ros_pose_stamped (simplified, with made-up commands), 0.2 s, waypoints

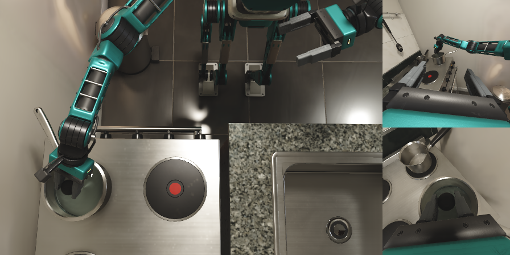R 660 -562 1062, 58 -31 -75, -45 -89 1, 40. L 334 -9 1242, 31 -94 -14, -90 -24 -36, 94. Camera 671 -241 1975, -19 0 -98, -1 100 0
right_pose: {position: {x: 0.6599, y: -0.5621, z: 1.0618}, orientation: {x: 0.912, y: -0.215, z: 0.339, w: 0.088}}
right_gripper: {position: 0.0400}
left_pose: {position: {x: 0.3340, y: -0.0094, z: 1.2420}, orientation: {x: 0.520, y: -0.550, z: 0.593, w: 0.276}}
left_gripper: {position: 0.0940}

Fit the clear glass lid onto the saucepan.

right_pose: {position: {x: 0.6600, y: -0.5620, z: 1.0599}, orientation: {x: 0.913, y: -0.213, z: 0.337, w: 0.093}}
right_gripper: {position: 0.0600}
left_pose: {position: {x: 0.3343, y: -0.0094, z: 1.2420}, orientation: {x: 0.520, y: -0.550, z: 0.593, w: 0.276}}
